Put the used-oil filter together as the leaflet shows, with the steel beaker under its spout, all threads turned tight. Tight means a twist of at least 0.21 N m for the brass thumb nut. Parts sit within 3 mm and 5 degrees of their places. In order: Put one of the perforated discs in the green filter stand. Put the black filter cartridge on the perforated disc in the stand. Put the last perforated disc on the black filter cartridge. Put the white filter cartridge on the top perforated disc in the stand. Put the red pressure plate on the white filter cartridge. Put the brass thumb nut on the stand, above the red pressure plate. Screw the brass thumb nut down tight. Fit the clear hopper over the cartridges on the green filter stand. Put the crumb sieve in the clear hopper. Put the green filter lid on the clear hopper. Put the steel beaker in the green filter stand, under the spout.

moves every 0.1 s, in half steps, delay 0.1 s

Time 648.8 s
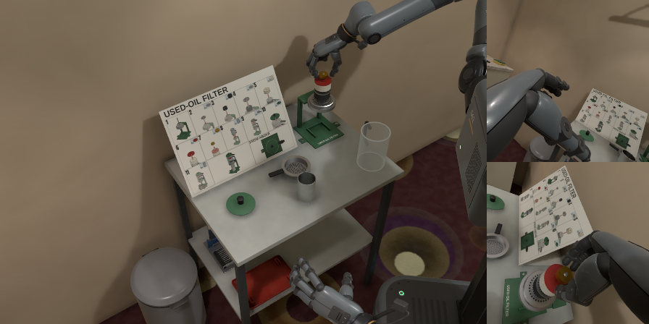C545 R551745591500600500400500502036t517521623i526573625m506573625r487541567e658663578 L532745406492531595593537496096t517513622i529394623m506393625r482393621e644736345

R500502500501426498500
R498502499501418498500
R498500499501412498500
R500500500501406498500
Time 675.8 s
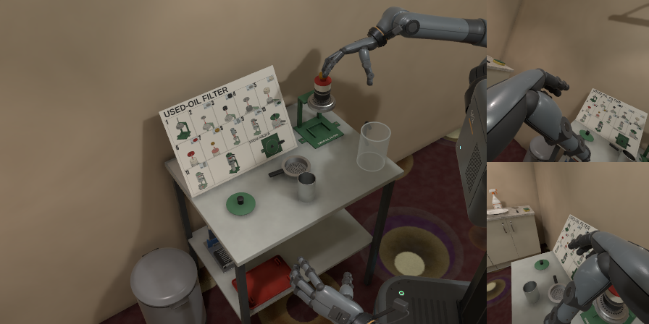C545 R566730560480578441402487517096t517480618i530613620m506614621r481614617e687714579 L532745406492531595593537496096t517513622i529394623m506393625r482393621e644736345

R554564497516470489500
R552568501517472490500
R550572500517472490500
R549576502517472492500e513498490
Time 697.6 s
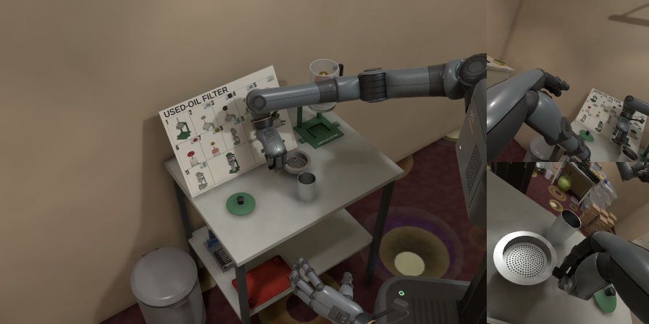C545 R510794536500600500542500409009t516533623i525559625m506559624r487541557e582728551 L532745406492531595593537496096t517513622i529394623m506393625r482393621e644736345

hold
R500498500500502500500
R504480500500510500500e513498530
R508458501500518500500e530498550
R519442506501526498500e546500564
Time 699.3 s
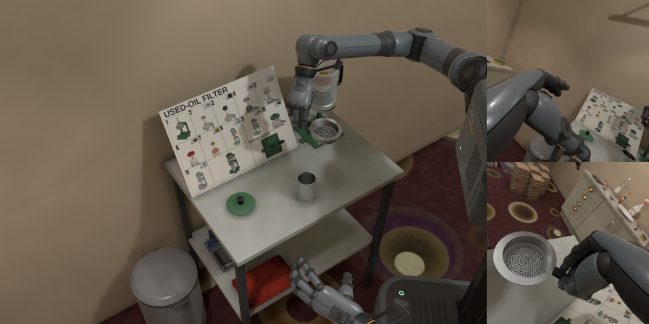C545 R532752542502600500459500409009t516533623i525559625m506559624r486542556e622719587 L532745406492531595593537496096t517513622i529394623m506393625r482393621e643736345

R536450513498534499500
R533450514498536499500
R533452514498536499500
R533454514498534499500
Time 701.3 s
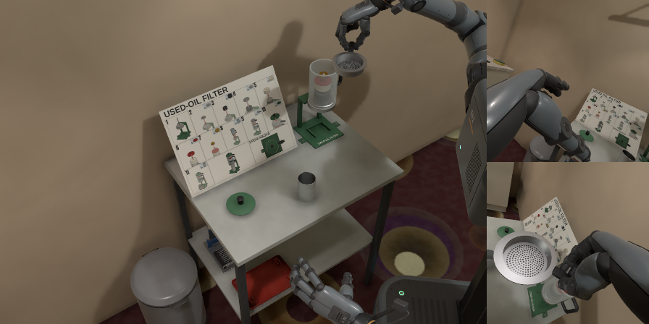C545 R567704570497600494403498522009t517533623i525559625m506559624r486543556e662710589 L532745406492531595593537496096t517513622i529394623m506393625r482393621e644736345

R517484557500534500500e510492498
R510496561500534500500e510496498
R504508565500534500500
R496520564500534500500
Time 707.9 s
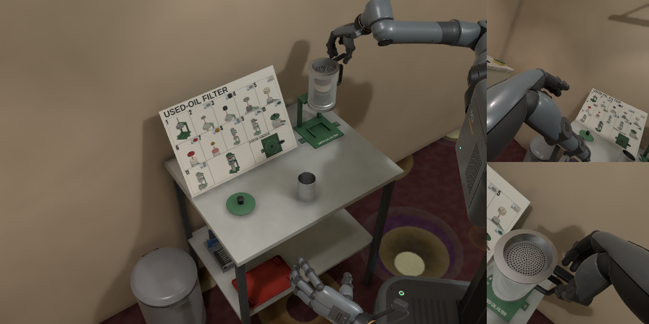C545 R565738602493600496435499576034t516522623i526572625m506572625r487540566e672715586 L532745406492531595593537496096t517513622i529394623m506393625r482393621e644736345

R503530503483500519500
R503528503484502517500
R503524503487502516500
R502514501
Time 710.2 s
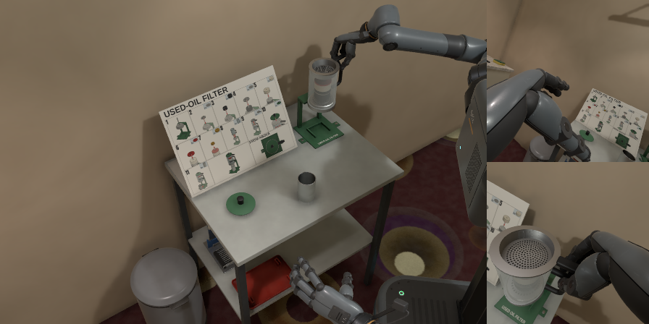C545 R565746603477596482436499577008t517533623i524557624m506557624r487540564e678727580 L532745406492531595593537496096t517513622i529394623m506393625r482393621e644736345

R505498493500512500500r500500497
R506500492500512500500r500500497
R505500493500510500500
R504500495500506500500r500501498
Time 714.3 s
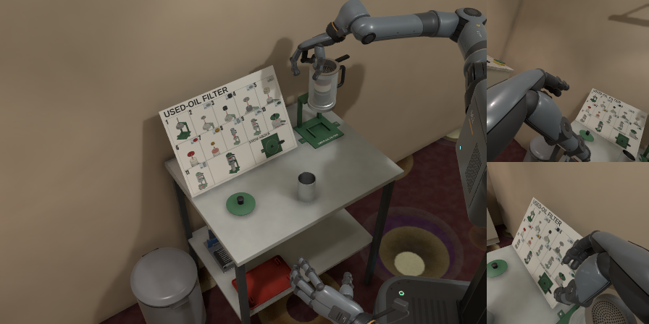C545 R533733571482590461409500541044t516516624i526576624m506577625r487540567e653706591 L532745406492531595593537496096t517513622i529394623m506393625r482393621e644736344

R424542443491470505500e413554495
R424548439492476503500
R426550435495484502500
R427552431497492501500
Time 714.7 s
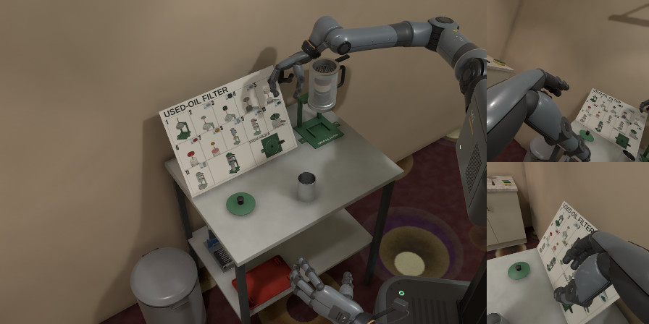C545 R517742558491587452402500520044t516516624i526576624m506577625r487540567e634715590 L532745406492531595593537496096t517513622i529394623m506393625r482393621e644736345

R431552433
R435556435499500502500
R436560435
R438564436
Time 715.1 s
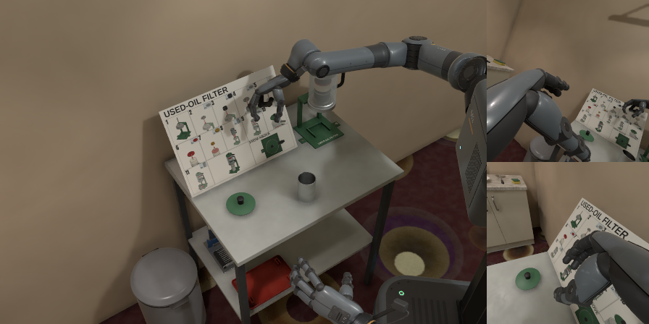C545 R502753543493587451401501516044t516516624i526576624m506577625r487540567e618725583 L532745406492531595593537496096t517513622i529394623m506393625r482393621e644736345

R443568436
R447574436
R453576438
R463582440
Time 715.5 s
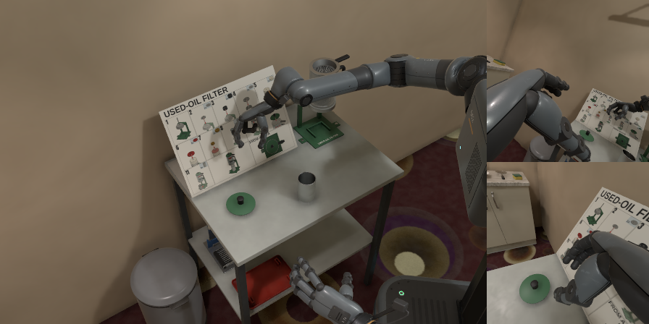C545 R489767529493587451401500516044t516516624i526576624m506577625r487540567e605734573 L532745406492531595593537496096t517513622i529394623m506393625r482393621e644736345

R473582447
R483568458
R490548472
R497526488
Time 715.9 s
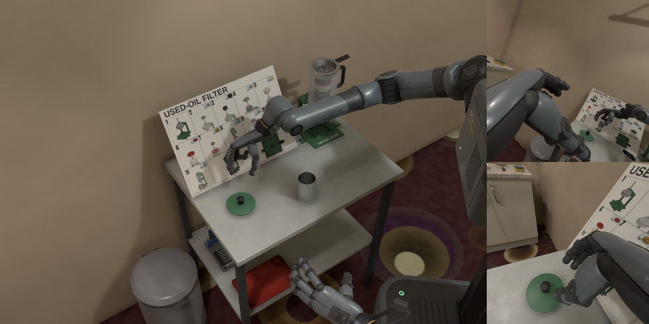C545 R483784518492587451401500516044t516516624i526576624m506577625r487540567e599741562 L532745406492531595593537496096t517513622i529394623m506393625r482393621e644736345

hold
hold
hold
R500514491
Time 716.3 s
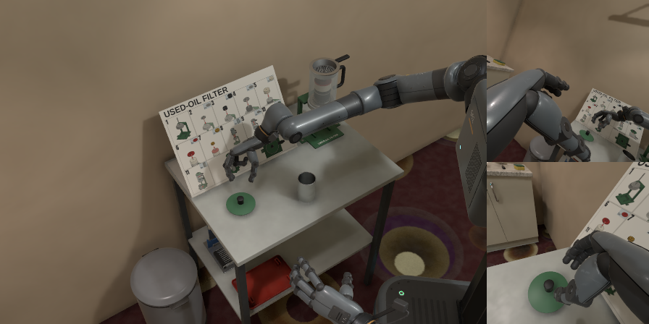C545 R482787516492587451401500516044t516516624i526576624m506577625r487540567e598742560 L532745406492531595593537496096t517513622i529394623m506393625r482393621e644736345

R496528483
R494542478
R493546475e490510478
R496542479
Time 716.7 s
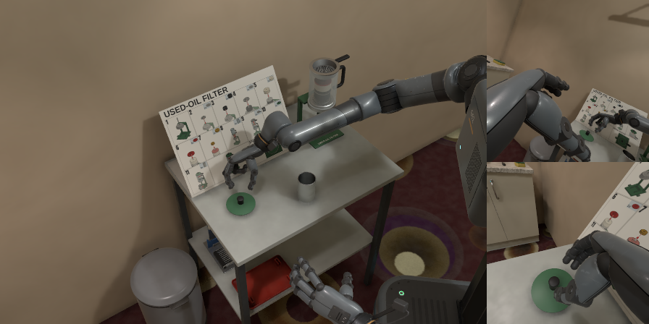C545 R481794512492587451401500516044t516516624i526576624m506577625r487540567e597744557 L532745406492531595593537496096t517513622i529394623m506393625r482393621e644736345

R496532483
R497526486
R498520490
R500510496
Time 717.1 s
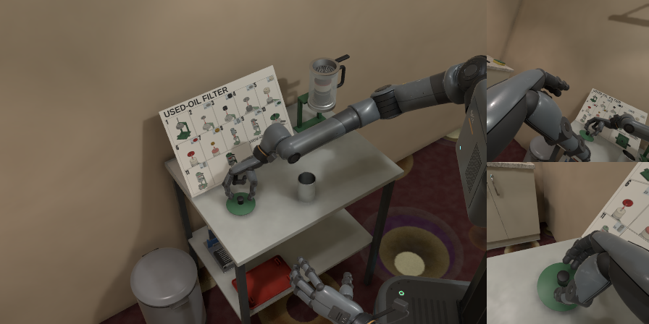C545 R481801509492587451401500516044t516516624i526576624m506577625r487540567e596746553 L532745406492531595593537496096t517513622i529394623m506393625r482393621e644736345

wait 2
R500500500
Rt500503500i500498500m500497500
Rt500506500i500496500m500495500
Rm500495500
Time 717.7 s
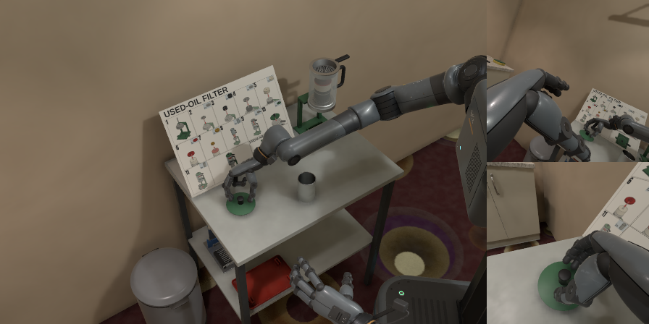C545 R481802508492587451401500516043t516517624i526576624m506577625r487540567e595747552 L532745406492531595593537496096t517513622i529394623m506393625r482393621e644736345

Rt500505500i500496500m500495500
Rt500504500i500496500m500495500
Rt500504500i500496500m500495500
Rt500504500i500496500m500495500
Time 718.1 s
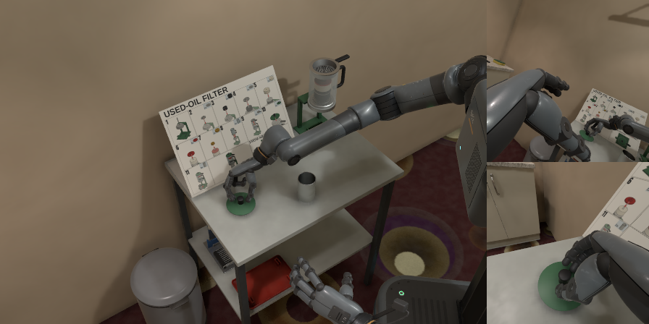C545 R481802508492587451401500516031t516523624i526571624m506570625r487540567e595747552 L532745406492531595593537496096t517513622i529394623m506393625r482393621e644736345

Rt500505500i500496500m500495500
Ri500496500m500495500
Rt500499500i500496500m500495500
Ri500496501m500495500
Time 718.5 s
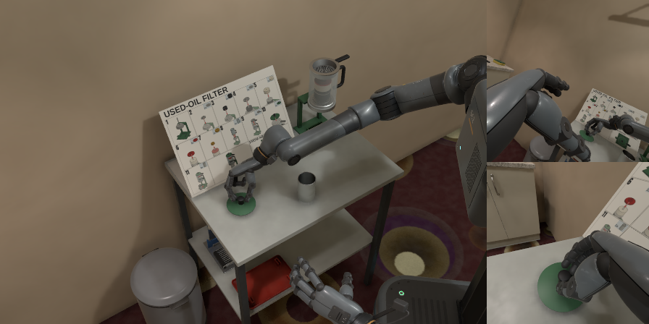C545 R481802508492587451401500516022t516527624i525566624m506565625r487540567e595747552 L532745406492531595593537496096t517513622i529394623m506393625r482393621e644736345

Ri500496500m500495500
Ri500495500m500495500
Rt501503500i500498500m500499500
Rt502517496i499493498m500495497r500500498
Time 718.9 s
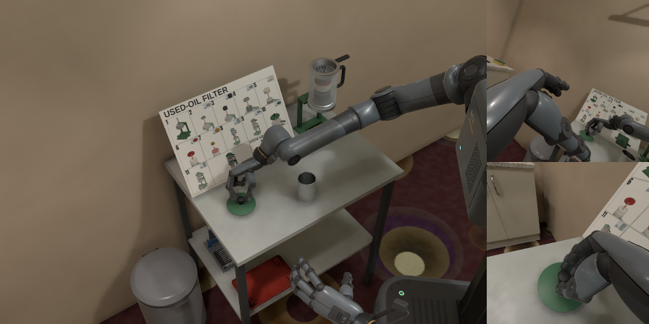C545 R481802508492587451401500516019t516525624i525562625m506559625r487540567e595747552 L532745406492531595593537496096t517513622i529394623m506393625r482393621e644736345

Rt503530490i499487495m500489494r500500497
R500500500t503529489i499485494m500488494
R500498500t503528490i499485494m500487494r500500497
R500496500r500500497
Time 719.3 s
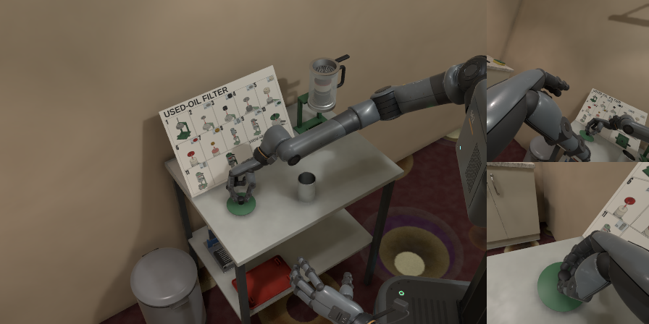C545 R481802508492587451401500516014t516529623i525561625m506558624r487540564e595747552 L532745406492531595593537496096t517513622i529394623m506393625r482393621e644736345

R500488500
R500478500r500500497
R500472500
R500470500
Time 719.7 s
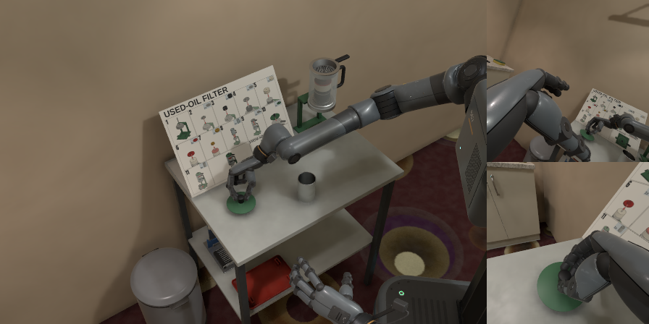C545 R481800508492587451401500516013t515529623i525561625m506558624r487540561e596746553 L532745406492531595593537496096t517513622i529394623m506393625r482393621e644736345

R500474500t505531488i499483493m500485492r500501497
R498482499t506534485i498481492m500483491
R500492500t506537483i498479491m500482490
R500496500r500501499
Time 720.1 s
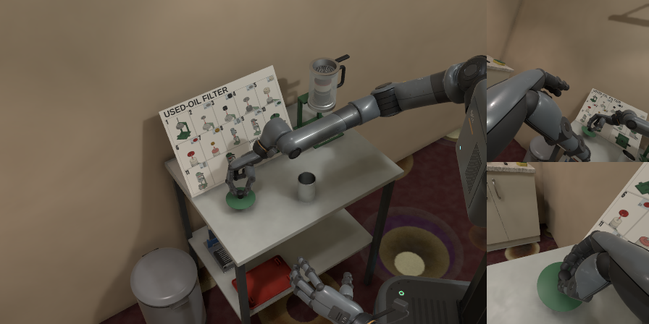C545 R481794508492587451401500516013t516530623i525561625m506558624r487541558e596745555 L532745406492531595593537496096t517513622i529394623m506393625r482393621e644736345

hold
Rr500502499
R502496501t507535484
R507478505500502500500
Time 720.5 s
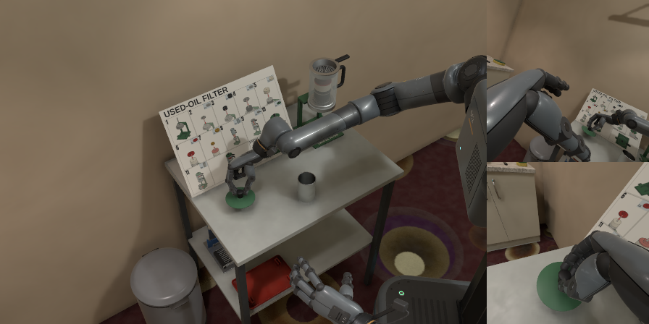C545 R481794508492587451401500516013t515530623i525561625m506558624r486542557e596745555 L532745406492531595593537496096t517513622i529394623m506393625r482393621e644736345

R511456514500504500500t506534485i498480491
R525434528500506500500
R537420540500508500500t505527489i499483493m500486492
R544416550502510501500t505525491i499484494m500487493
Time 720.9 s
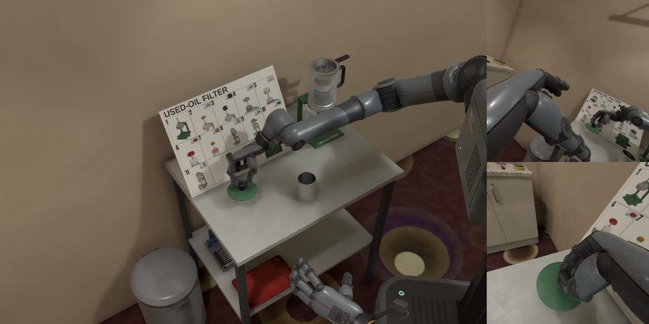C545 R483785512490587451402500519013t516530623i525561625m506558624r486543556e599744560 L532745406492531595593537496096t517513622i529394623m506393625r482393621e644736345

R546418555502510501500t505528489i499482493m500486492e544472559
R550422556500510500500t505532486i498480492m500484491
R551424557500512500500t505534485i498479491m500483490
R553428558500512500500t506535485
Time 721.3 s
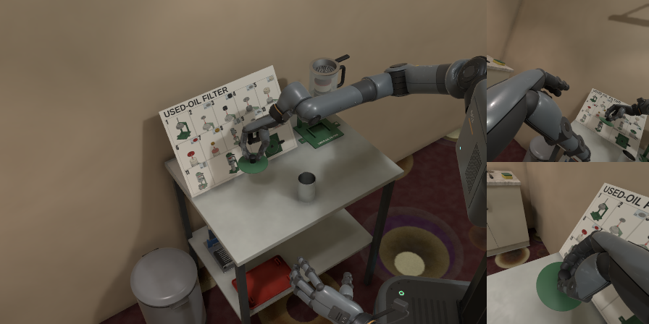C545 R493767524485587453404498527013t516530623i525561625m506558624r486543556e609739572 L532745406492531595593537496096t517513622i529394623m506393625r482393621e644736345

R554430561501510498500t506535484i498478491m500482490
R555430563501512498500
R555434563500512500500
R557436564502512501500t506534485i498479491
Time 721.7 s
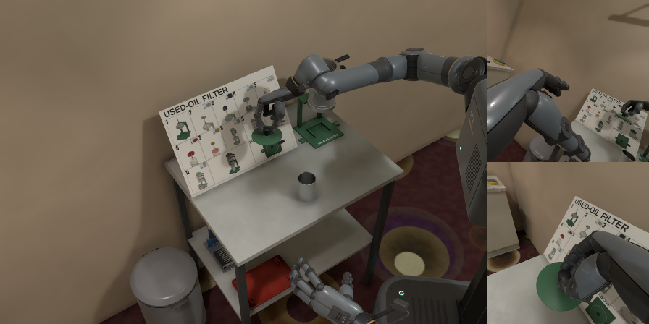C545 R505752537481587455407498537013t516530623i525561625m506558624r486543556e620731582 L532745406492531595593537496096t517513622i529394623m506393625r482393621e644736345

R559436565501512498500
R560438568501512498500
R560442568500512500500t505533486m500483491e569446521
R560444568500512500500e570450515
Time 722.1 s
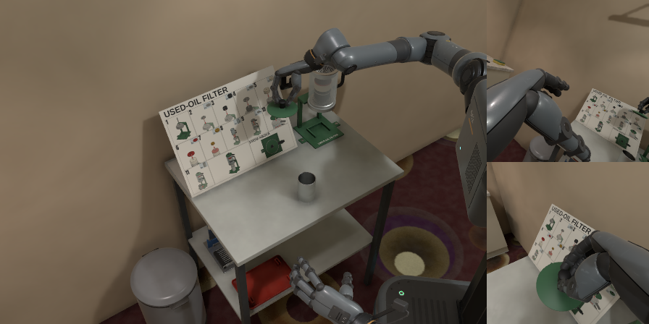C545 R517738552476588458411498545013t516530623i525561625m506557624r486543556e635722589 L532745406492531595593537496096t517513622i529394623m506393625r482393621e644736345

R562446568503512499500e565470506
R564448569503510499500t505532487i498480492m500484491
R565452572500510500500t505531487
R565458576500512500500
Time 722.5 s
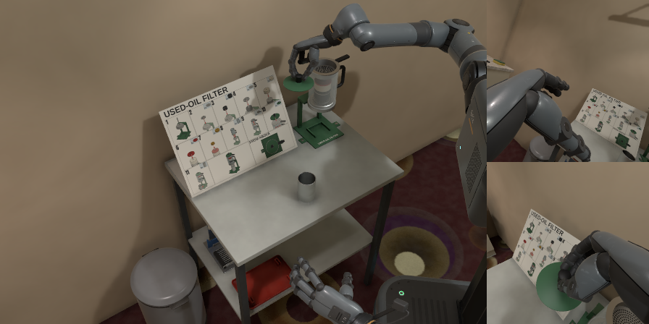C545 R531726568472588461415497553013t516530623i525561625m506557625r486543556e650716590 L532745406492531595593537496096t517513622i529394623m506393625r482393621e644736345

R566464579501512498500
R563476575501510498500t505531488
R558490567501508498500
R545512552501506498500
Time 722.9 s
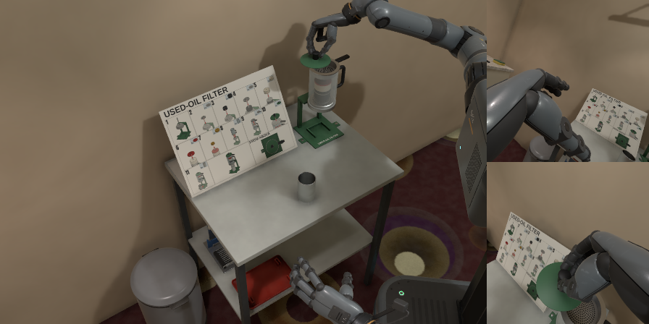C545 R545718584469588464420496560013t516530623i525561625m506557625r486543556e659722588 L532745406492531595593537496096t517513622i529394623m506393625r482393621e644736345

R530530537501506498500
R514542519
R504542506e517514490
R500526500500500500500t505530488i498481492m500485492e511506494
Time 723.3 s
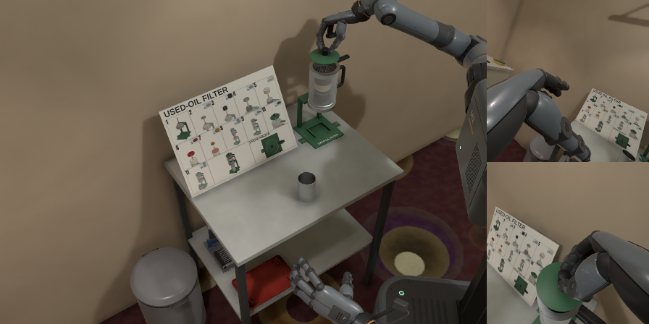C545 R552724592468588466423497563013t516530623i525561625m506557624r486543556e665728585 L532745406492531595593537496096t517513622i529394623m506393625r482393621e644736345

R500508500
hold
hold
R500506500
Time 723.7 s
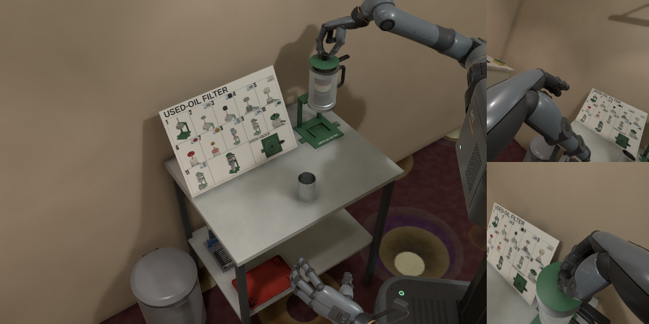C545 R552727592468588466423497563013t516530623i525561625m506557625r486543556e666729584 L532745406492531595593537496096t517513622i529394623m506393625r482393621e644736345

R500514500
R500516500
R500512500
R500510500
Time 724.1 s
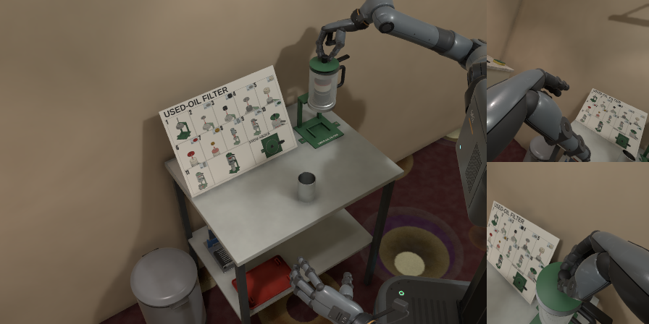C545 R551730592468588466423497563013t516530623i525561625m506557625r486543556e667730584 L532745406492531595593537496096t517513622i529394623m506393625r482393621e644736345

R500510500
R500506500
hold
R501502498
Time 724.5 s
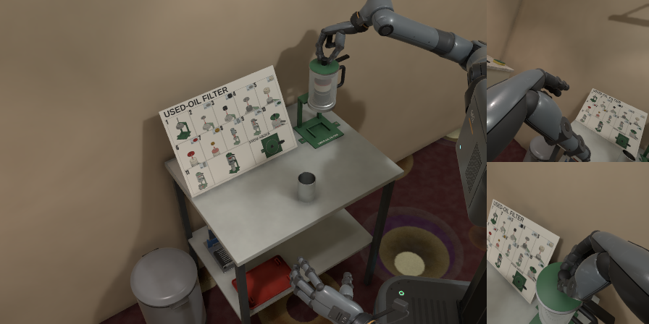C545 R551732592468588466423497563013t516530623i525561625m506557624r486543556e667730583 L532745406492531595593537496096t517513622i529394623m506393625r482393621e644736345

hold
Rt504524492i499485494m500488494
Rt501508498i500495498m500496498
Rt500499500i500501500m500501500
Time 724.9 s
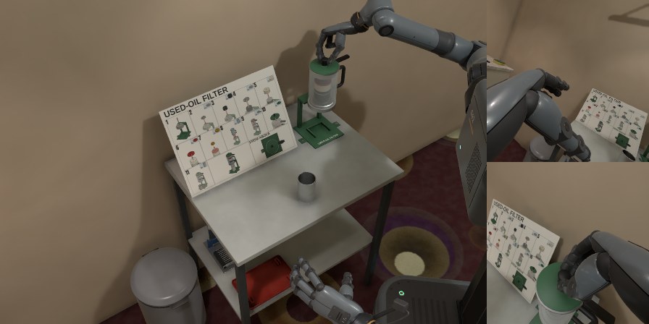C545 R552732592468588466423496563013t516530623i525561625m506557624r486543556e667731583 L532745406492531595593537496096t517513622i529394623m506393625r482393621e644736345

Rt500499500i500501500m500502500
Rt500498500i500502500m500502500
Rt500498500i500502500m500503500
Rt500495500i501505500m500507500r500499502
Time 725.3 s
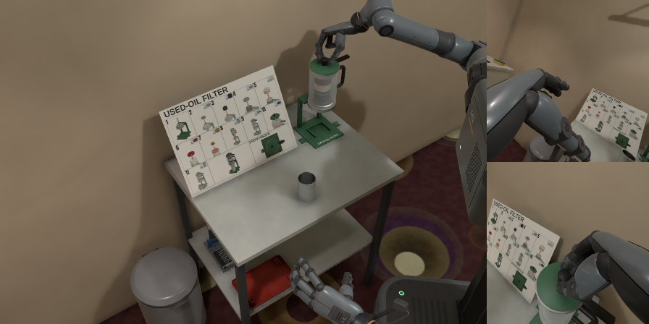C545 R552732592468588466423497563018t516527623i525564625m506559624r486543556e667731583 L532745406492531595593537496096t517513622i529394623m506393625r482393621e644736345

Rt500491500i501510500m500513500r500498505
Ri501510500m500514500r500497506
Rr500498507
Rt501499500r500499505
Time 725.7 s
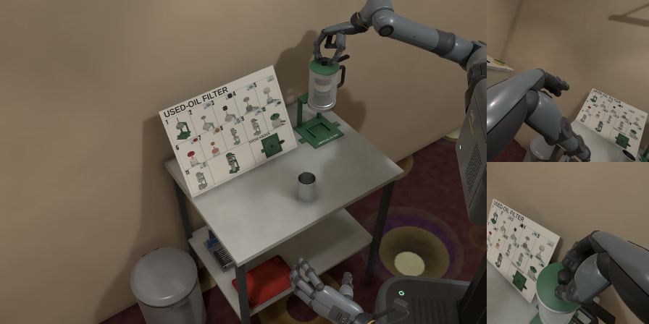C545 R552732592468588466423497563037t516519624i526573625m506573624r487541561e667731583 L532745406492531595593537496096t517513622i529394623m506393625r482393621e644736345

Rr500500504
R501496503
R506482507
R510464511r500500501
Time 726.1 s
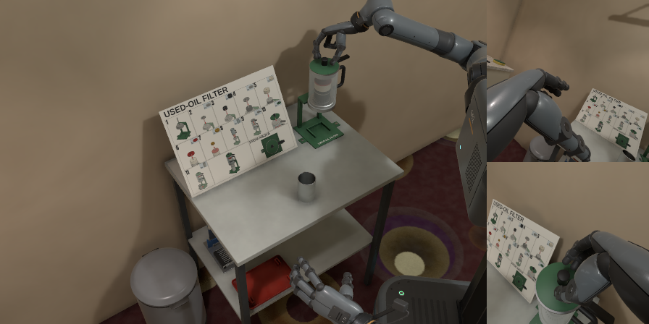C545 R552731593468588466423497563040t517519623i526575625m506575624r487540566e667731583 L532745406492531595593537496096t517513622i529394623m506393625r482393621e644736345

R517446516
R520436520t500497500i500503499m500502500
R517444516t500492500i501508499m500508500
R506458507t500487500i501513500m500513500
